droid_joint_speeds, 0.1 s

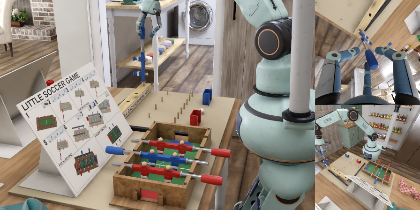R joints 37 38 70 15 59 -50, 548 -353 305, 25 4 -97, 96 12 26, 44, tips 0 -30 147, 26 15 147, -26 15 147. Torso joints 315. Base. Camera 38 1245 661, 25 -89 -39, -96 -27 -2

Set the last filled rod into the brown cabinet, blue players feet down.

[0.28, -0.17, 0.31, 0.56, 0.03, -0.22, 0.71, 0.000, 0.000, 0.000, 0.010, 0.010, 0.010, -0.010, 0.010, 0.010, 0.000, 0.000, 0.000, 0.00]
